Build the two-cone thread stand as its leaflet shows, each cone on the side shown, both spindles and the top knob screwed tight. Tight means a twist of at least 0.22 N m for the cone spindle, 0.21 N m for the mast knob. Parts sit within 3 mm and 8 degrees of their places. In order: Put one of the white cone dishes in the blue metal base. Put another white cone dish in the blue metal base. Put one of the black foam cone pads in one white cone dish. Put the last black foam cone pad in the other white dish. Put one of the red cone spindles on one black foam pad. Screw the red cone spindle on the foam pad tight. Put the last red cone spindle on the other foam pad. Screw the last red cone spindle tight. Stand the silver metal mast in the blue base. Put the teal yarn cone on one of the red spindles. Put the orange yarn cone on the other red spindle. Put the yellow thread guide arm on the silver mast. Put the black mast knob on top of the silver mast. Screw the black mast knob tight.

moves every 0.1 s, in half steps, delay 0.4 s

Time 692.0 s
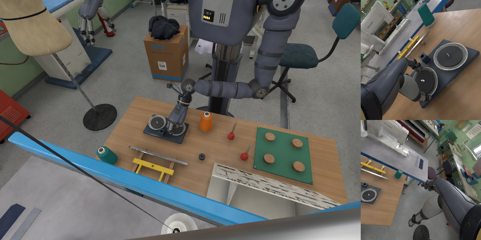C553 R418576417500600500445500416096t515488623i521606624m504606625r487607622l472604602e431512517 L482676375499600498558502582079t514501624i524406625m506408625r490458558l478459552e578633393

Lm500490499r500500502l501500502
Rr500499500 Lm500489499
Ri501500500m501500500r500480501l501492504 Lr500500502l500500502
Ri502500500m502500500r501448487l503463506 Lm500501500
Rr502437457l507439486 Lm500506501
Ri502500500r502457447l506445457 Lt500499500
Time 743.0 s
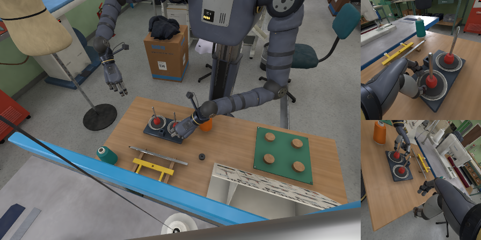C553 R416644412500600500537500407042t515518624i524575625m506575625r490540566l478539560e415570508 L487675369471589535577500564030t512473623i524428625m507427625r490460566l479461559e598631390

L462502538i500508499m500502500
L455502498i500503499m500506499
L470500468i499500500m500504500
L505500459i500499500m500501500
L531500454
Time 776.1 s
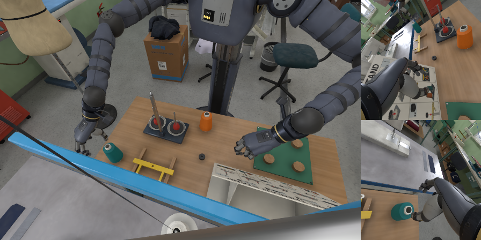C553 R403646334500600500431501428068t515505624i524588625m506588625r490540566l479539560e427570427 L554644322500600500600500503041t515481625i524425626m506425625r490460566l479461560e642582364

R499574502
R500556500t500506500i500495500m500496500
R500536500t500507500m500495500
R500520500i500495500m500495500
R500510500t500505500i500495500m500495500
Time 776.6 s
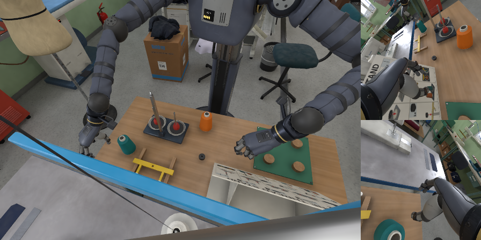C553 R403656334500600500431500428068t515505624i524588625m506588625r490540566l479539560e429575426 L554644322500600500600500503041t515481625i524425626m506425625r490460566l479461560e642582364

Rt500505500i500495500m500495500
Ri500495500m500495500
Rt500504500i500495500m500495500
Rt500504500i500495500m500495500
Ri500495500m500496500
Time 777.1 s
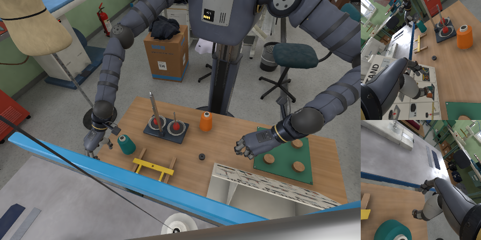C553 R403663334500600500431500428054t515513624i524581625m506581625r490540566l479539560e434581423 L554644322500600500600500503041t515481625i524425626m506425625r490460566l479461560e642582364

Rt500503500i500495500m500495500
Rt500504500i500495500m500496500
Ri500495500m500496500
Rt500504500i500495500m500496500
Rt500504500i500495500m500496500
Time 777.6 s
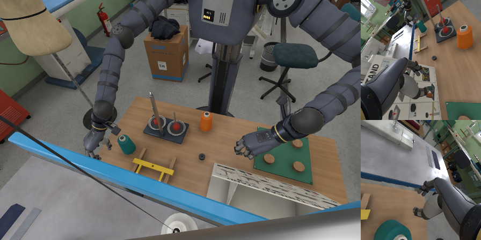C553 R403663334499600500431500428040t515518624i524573625m506574625r490540566l479539560e434581423 L554644322500600500600500503041t515481625i524425626m506425625r490460566l479461560e642582364

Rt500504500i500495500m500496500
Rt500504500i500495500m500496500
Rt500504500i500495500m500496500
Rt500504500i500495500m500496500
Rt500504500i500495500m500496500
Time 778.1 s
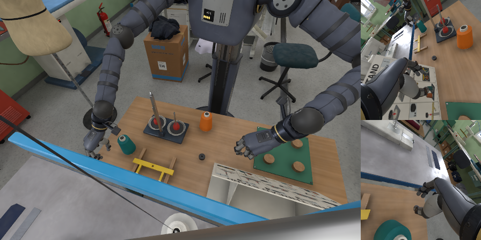C553 R403663334499600500431500428028t515524624i524566625m506568625r490540566l479539560e434581423 L554644322500600500600500503041t515481625i524425626m506425625r490460566l479461560e642582364

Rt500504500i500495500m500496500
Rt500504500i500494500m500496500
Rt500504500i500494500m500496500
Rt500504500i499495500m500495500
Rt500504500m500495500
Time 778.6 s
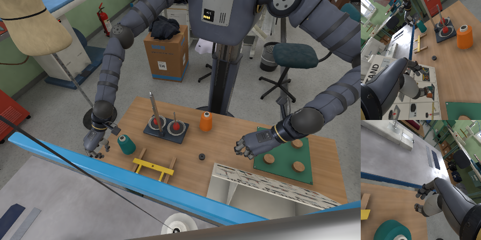C553 R403663334499600500431500428015t515529624i524558626m506562625r490540566l479539560e434581423 L553644322500600500600500503041t515481625i524425626m506425625r490460566l479461560e642582364

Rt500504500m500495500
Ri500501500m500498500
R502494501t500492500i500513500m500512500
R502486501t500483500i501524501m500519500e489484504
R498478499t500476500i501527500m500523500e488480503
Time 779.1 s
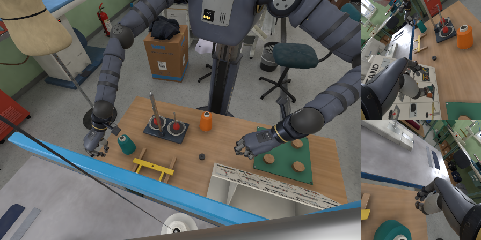C553 R403663334499600500431500428003t515535624i523551626m506555625r490540566l479539560e434581423 L553644322500600500600500503041t515481625i524425626m506425625r490460566l479461560e642582364

R500474500t500475500i500526499m500523500e487480510
R500470500i500517499m500518500e487478510
R499468502
R500470500i500503500
R500472500
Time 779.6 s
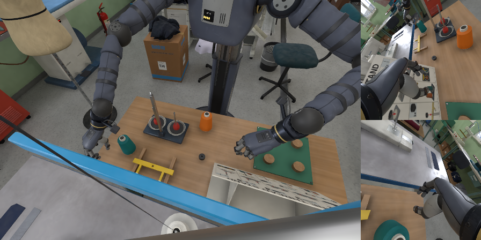C553 R403660334499600500431499428042t515518625i524575626m506574625r490540566l479539560e432579424 L553644322500600500600500503041t515481625i524425626m506425625r490460566l479461560e642582364

R501474503
R505474504
R519474512
R537472525
R554472536e469468537
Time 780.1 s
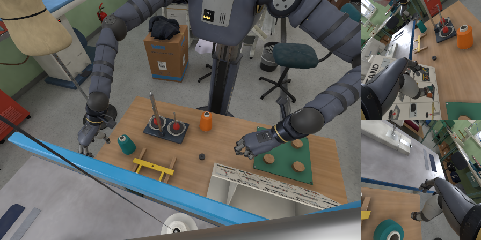C553 R403652334499600500431500428069t515505624i524588626m506588625r490540566l479539560e429574426 L554644322500600500600500503041t515481625i524425626m506425625r490460566l479461560e642582364

R565474546e470468539
R565484546501500498500e476480535
R557500540e485492524
R540512528
R519518512
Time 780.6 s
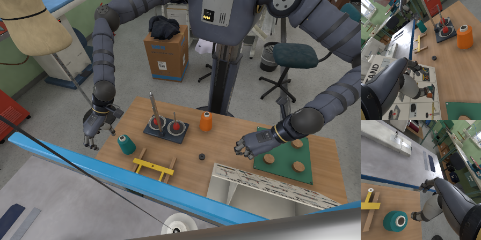C553 R412644340499600500431499428069t515505624i524588626m506588625r490540566l479539560e422567432 L553644322500600500600500503041t515481625i524425626m506425625r490460566l479461560e642582364

R507516503
R502508501
hold
hold
hold
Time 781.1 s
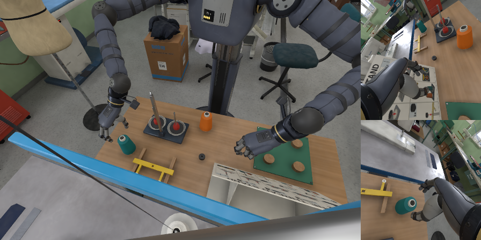C553 R423646348500600500431500428069t515505624i524588626m506588625r490540566l479539560e419566438 L553644322500600500600500503041t515481625i524425626m506425625r490460566l479461560e642582364

R500536500
R500570500
R499574502
R500556500t500505500i500496500m500496500e514526489
R502536501m500495500
R500520500t500505500i500496500m500495500
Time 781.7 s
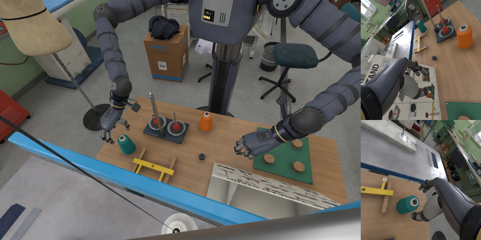C553 R423652348500600500431500428069t515505624i524588626m506588625r490540566l479539560e419568437 L554644322500600500600500503041t515481625i524425626m506425625r490460566l479461560e642582364

R500510500t500505500i500495500m500495500
Ri500495500m500495500
Rt500504500i500495500m500495500
Rt499504500i500495500m500495500
Rt499504500i500495500m500495500
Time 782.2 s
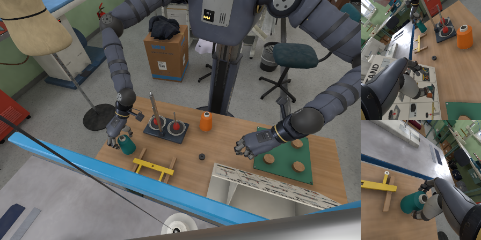C553 R423663348500600500431500428059t515510624i524584626m506583625r490540566l479539560e423575435 L554644322500600500600500503041t515481625i524425626m506425625r490460566l479461560e642582364

Rt500504500i500495500m500495500
Rt500501500i500499500m500499500
Rt501508499i499497499m500497499r500500499l500500499
Rt501515498i499494499m500494498r500500497l500500497
Rt501518497i499492499m500492498
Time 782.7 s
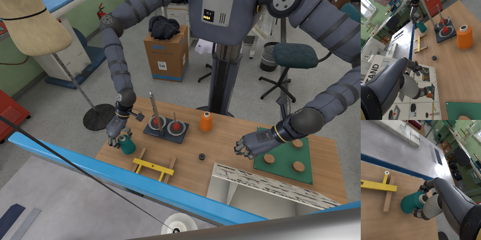C553 R423663348500600500431500428048t515514625i524577626m506577626r490540566l479539560e423576435 L554644322500600500600500503041t515481625i524425626m506425625r490460566l479461560e642582364

Ri499492499m500492498r500500497
Rt501518497i499490499m500490498r500500497l501501498
R500496500l501501498
R500484500r500500497l501501498
R500464500r500501497l500500498
R500432500
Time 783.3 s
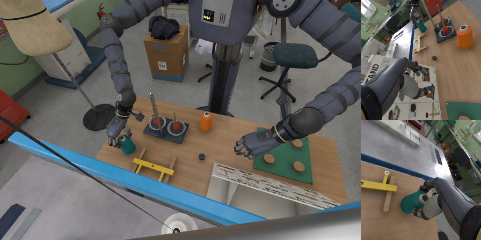C553 R423663348500600500431500428045t515516624i524576625m506576625r490540563l479539557e423576435 L554644322500600500600500503041t515481625i524425626m506425625r490460566l479461560e642582364

R501406503i499491498r500501497l500500498e479444513
R502388501
R502380501
R508378508501502498500t500518497r500501499l500501499e483436523
R519386521501506498500e486436522 Le500498500
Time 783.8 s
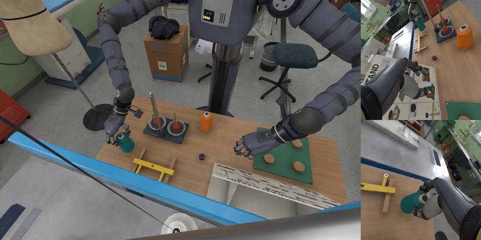C553 R423655348500600500431500428044t515516624i524575626m506576626r490541559l479540554e420571436 L553644322500600500600500503041t515481625i524425626m506425625r490460566l479461560e642582364

R540408544500512500500e490446524
R560434563502518501500 Le501498498
R573462578503524499500
R581486585501526498500
R582504588503528499500
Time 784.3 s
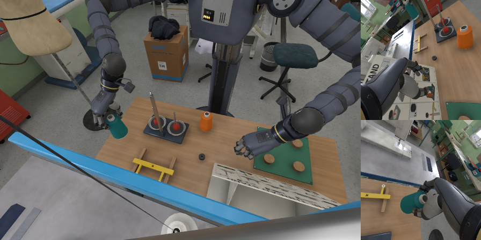C553 R425624350500600499429500430044t515516624i524575625m506575626r490542557l478541552e415554442 L553644322500600500600500503041t515481625i524425626m506425625r490460566l479461560e642582364

R577508584502526501500
R566518570502522501500
R551526553503516499500
R532526531503510499500
R515522515e505512489
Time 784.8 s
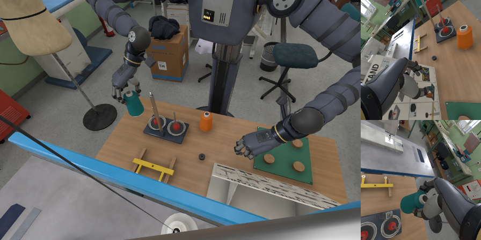C553 R447614374500600499414500449044t515516624i524575625m506576626r490542556l478541552e414549445 L553644322500600500600500503041t515481625i524425626m506425625r490460566l479461560e642582364

R506514507501502498500e505504493
Re500500500
hold
hold
hold
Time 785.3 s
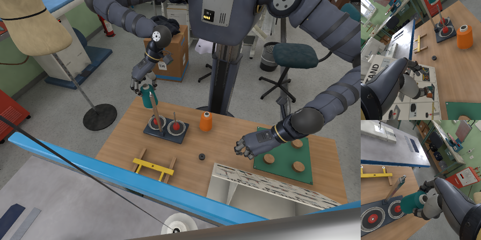C553 R456620384500600500409500458044t515516624i524575625m506576626r490542556l478541552e416553441 L554644322500600500600500503041t515481625i524425626m506425625r490460566l479461560e642582364

R502528501502500501500
R502558501503500503500t502518497r499501499l500500499
R502574501e509536484
R502576501e510536487
R499574502500500500500
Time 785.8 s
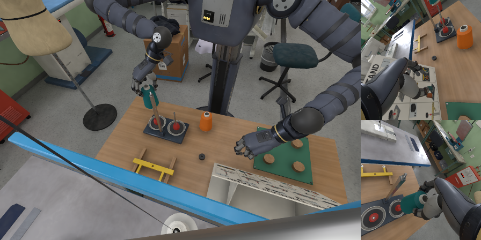C553 R456621384501600500409501459044t515516624i524575625m506576626r490542556l478541552e416553441 L553644322500600500600500503041t515481625i524425626m506425625r490460566l479461560e642582364

R499570502
R502562501
R502554501
R500538500e506518496
R500522500e503508497
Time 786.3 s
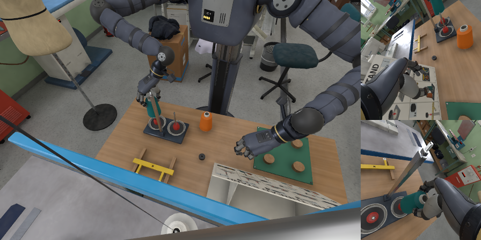C553 R456640384499600502409500459044t515516624i524575625m506575626r489543556l478541551e418564438 L554644322500600500600500503041t515481625i524425626m506425625r490460566l479461560e642582364

R500510500e501502498
hold
hold
hold
hold
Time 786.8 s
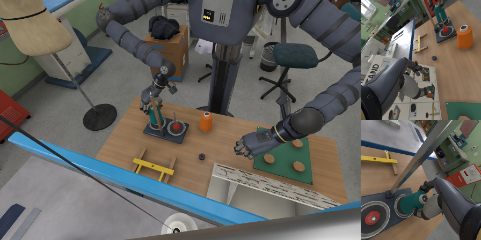C553 R456653384499600502409500459044t515516624i524575625m506575626r489543556l478541551e420571436 L553644322500600500600500503041t515481625i524425626m506425625r490460566l479461560e642582364

R499510502t500509499i499496500m500495499
R499520502t501500500i500499500m500499500
R502514501t500498500i500501500m500502500
R502504501t500498500i500503500m500503500
Rt500497500i500504500m500504500
Rt500493500i500508500m500508500r500499502l500499501
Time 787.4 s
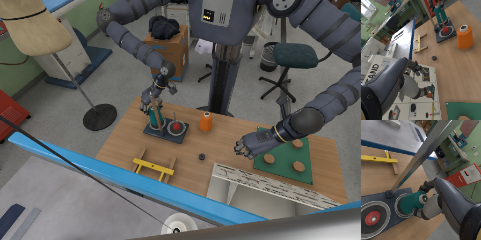C553 R456655384499600502409500459045t515516624i524575625m506576626r489543556l478541551e421572436 L553644322500600500600500503041t515481625i524425626m506425625r490460566l479461560e642582364

Rt500495500r501497503l501498505
Rr500498506l501499504
Rr500499504l501498504
Rl501499504
R499496502r500500502l500499504 L498500504t500504500i500496500m500496500
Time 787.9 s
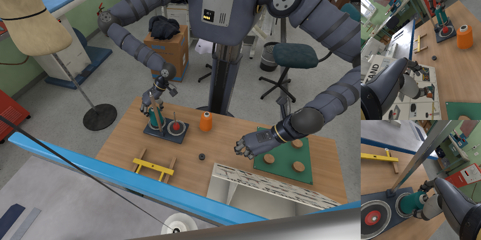C553 R457656384499600502409500459054t516511625i524580626m506581626r490543556l478541551e421573436 L554644322500600500600500503041t515481625i524425626m506425625r490460566l479461560e642582364

R500482500r500500502l500501503 L491500516t500512500i500488500m500488500
R500460500r500500502l500500502 L481498533500504500500t500513500i500487500m500487500
R499428502500498500500r500500502l501500501e485458509 L465488561500516500500
R491402505500492500500r500500502e479436519 L451480588500528500500
R472404519500472500500r500500502e460428561 L443472602500542500500
